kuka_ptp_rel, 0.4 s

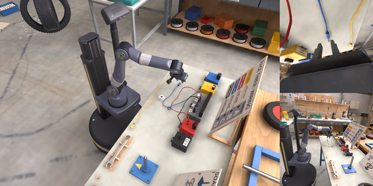R joints -25 22 71 27 81 102, 445 286 67, -8 45 -89, -98 -18 0, 30. Torso joints 224. Base. Camera 969 -606 1059, -49 46 -74, 72 70 -4

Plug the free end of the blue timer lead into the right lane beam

PTP_REL {A1 -0.02, A2 -0.02, A3 0.53, A4 0.16, A5 -0.56, A6 -0.11}
